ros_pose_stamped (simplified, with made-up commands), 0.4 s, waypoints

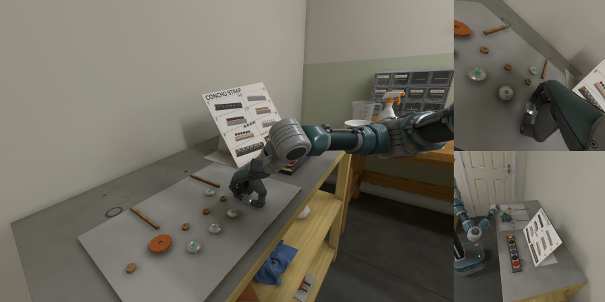R 484 -235 3, 1 1 -100, 98 -22 0, 13, tips 17 27 106, 18 67 107, 6 44 67, -10 40 60, -21 40 55. Base. Camera 283 194 352, 47 -80 -37, -88 -47 -9
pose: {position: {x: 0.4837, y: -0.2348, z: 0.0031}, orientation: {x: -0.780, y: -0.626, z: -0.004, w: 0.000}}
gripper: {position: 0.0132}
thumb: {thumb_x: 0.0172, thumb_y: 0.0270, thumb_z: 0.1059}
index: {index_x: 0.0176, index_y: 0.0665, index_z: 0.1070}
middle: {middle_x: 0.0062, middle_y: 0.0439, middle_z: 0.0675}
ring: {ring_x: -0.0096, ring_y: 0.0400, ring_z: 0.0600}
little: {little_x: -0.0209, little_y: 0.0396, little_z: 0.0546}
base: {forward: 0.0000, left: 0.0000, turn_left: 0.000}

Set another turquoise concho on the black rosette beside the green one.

pose: {position: {x: 0.4828, y: -0.2346, z: 0.0204}, orientation: {x: -0.780, y: -0.626, z: -0.003, w: 0.001}}
gripper: {position: 0.0000}
thumb: {thumb_x: 0.0180, thumb_y: 0.0311, thumb_z: 0.1043}
index: {index_x: 0.0185, index_y: 0.0614, index_z: 0.1053}
middle: {middle_x: 0.0062, middle_y: 0.0444, middle_z: 0.0634}
ring: {ring_x: -0.0096, ring_y: 0.0411, ring_z: 0.0574}
little: {little_x: -0.0209, little_y: 0.0401, little_z: 0.0524}
